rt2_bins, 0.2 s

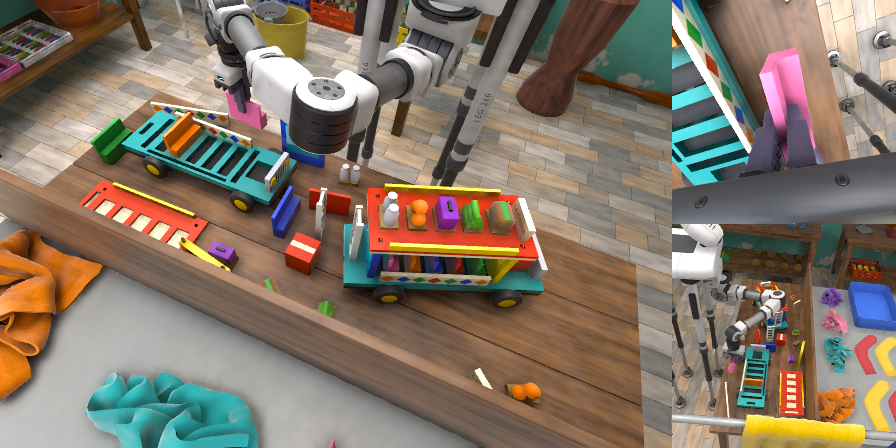R 345 -397 128, 0 0 -100, -98 19 0, 8. Base. Camera 994 21 721, -55 -13 -82, -32 94 6

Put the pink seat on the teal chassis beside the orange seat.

0 137 115 149 128 128 100 255 128 128 128
